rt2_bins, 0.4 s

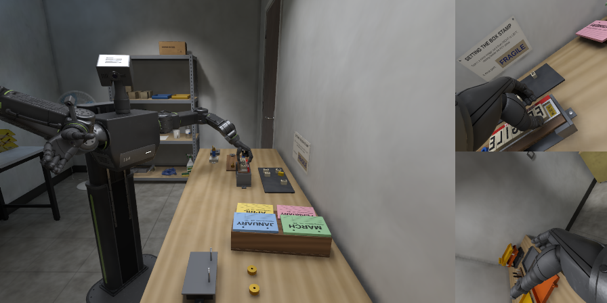R 437 -428 408, 99 -15 2, -13 -92 -38, 81, tips 13 -10 103, 18 89 104, 3 90 105, -11 90 102, -24 88 86. L 444 408 124, 8 -13 -99, -85 -52 0, 29, tips 13 -18 105, 20 -60 106, 5 -60 105, -8 -34 53, -18 -33 48. Base. Camera 1014 -708 566, -49 82 -29, 86 52 0

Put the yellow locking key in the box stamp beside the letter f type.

0 128 128 128 128 128 128 0 128 128 128 128 128 128 128 128 128 128 128 128 128 128 128 151 163 132 123 121 169 163 128 128 128 128 128 128 128 128 128 128 128 129 128 128 129 128 128 128
